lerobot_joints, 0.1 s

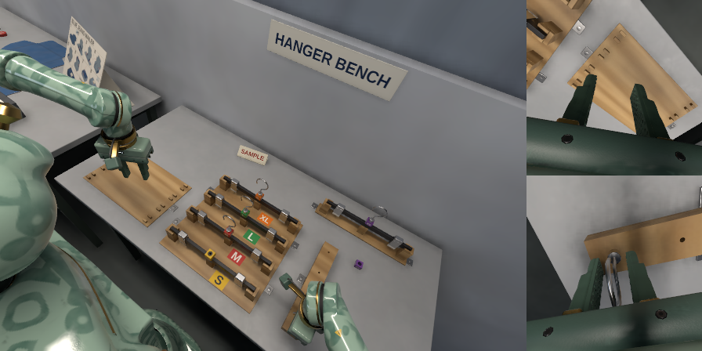R joints 108 83 -116 129 -128 89 -67, 361 -362 47, 0 0 -100, 100 -1 0, 28. L joints 132 52 -109 131 140 -100 136, 373 201 210, 0 0 -100, -50 87 0, 40. Torso joints 267. Base. Camera 168 -259 751, 60 26 -76, 53 -83 14
{"right_j1.pos": 108.2, "right_j2.pos": 82.6, "right_j3.pos": -116.4, "right_j4.pos": 129.2, "right_j5.pos": -127.7, "right_j6.pos": 89.0, "right_j7.pos": -67.4, "right_grip.pos": 25, "left_j1.pos": 132.2, "left_j2.pos": 52.2, "left_j3.pos": -108.5, "left_j4.pos": 131.4, "left_j5.pos": 139.9, "left_j6.pos": -99.9, "left_j7.pos": 135.7, "left_grip.pos": 37, "t1.pos": 266.8, "forward.pos": 0.0, "left.pos": 0.0, "turn_left.pos": 0.0}

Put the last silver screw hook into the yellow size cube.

{"right_j1.pos": 108.2, "right_j2.pos": 82.5, "right_j3.pos": -116.4, "right_j4.pos": 129.1, "right_j5.pos": -127.6, "right_j6.pos": 88.9, "right_j7.pos": -67.4, "right_grip.pos": 6, "left_j1.pos": 132.2, "left_j2.pos": 52.2, "left_j3.pos": -108.5, "left_j4.pos": 131.4, "left_j5.pos": 139.9, "left_j6.pos": -99.9, "left_j7.pos": 135.7, "left_grip.pos": 37, "t1.pos": 266.8, "forward.pos": 0.2, "left.pos": 0.0, "turn_left.pos": 0.0}
